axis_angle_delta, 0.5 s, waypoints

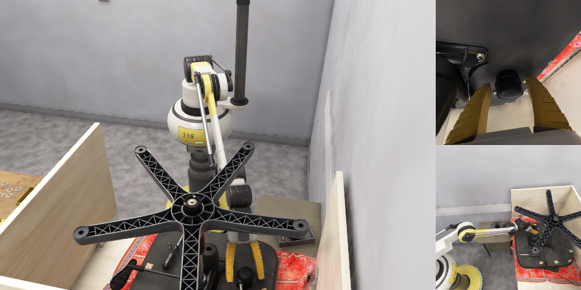R 871 368 849, 61 21 -76, -33 94 0, 78. Camera 1622 442 1889, -80 -17 -57, -21 98 0

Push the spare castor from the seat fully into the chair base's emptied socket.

position: 0.0 0.0 0.0; gripper: 4.3
